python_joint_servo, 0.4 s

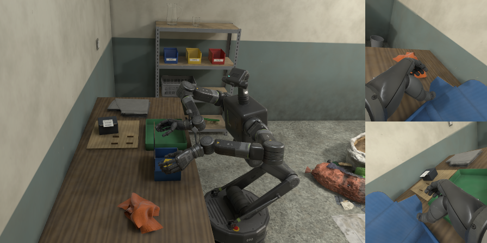R joints 121 -1 -106 98 -137 110 5, 584 44 149, 88 22 -42, 29 -95 11, 63, tips 15 8 124, 21 86 126, 4 86 125, -13 87 122, -27 89 109. L joints -41 110 51 113 30 -47 156, 635 352 159, 78 -47 -41, -52 -85 -1, 64, tips 15 -7 125, 21 -86 126, 4 -86 125, -12 -87 122, -27 -89 109. Torso joints 167. Base. Camera 909 1479 967, -27 -85 -46, -96 28 4
right.servo_j([2.108, -0.020, -1.844, 1.707, -2.392, 1.917, 0.093])
right.gripper.move(0.063)
right.move_thumb(0.015, 0.008, 0.124)
right.move_index(0.021, 0.086, 0.126)
right.move_middle(0.004, 0.086, 0.125)
right.move_ring(-0.013, 0.087, 0.122)
right.move_little(-0.027, 0.089, 0.109)
left.servo_j([-0.711, 1.928, 0.896, 1.965, 0.524, -0.816, 2.721])
left.gripper.move(0.064)
left.move_thumb(0.015, -0.007, 0.125)
left.move_index(0.021, -0.086, 0.126)
left.move_middle(0.004, -0.086, 0.125)
left.move_ring(-0.012, -0.087, 0.122)
left.move_little(-0.027, -0.089, 0.109)
torso.move(0.167)
base.move(0.000, 0.000, 0.000)

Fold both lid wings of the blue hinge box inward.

right.servo_j([2.019, -0.071, -1.763, 1.583, -2.430, 2.002, 0.159])
right.gripper.move(0.064)
right.move_thumb(0.015, 0.007, 0.124)
right.move_middle(0.004, 0.086, 0.126)
left.servo_j([-0.780, 1.969, 0.913, 1.947, 0.435, -0.829, 2.841])
left.move_little(-0.028, -0.090, 0.109)
torso.move(0.168)
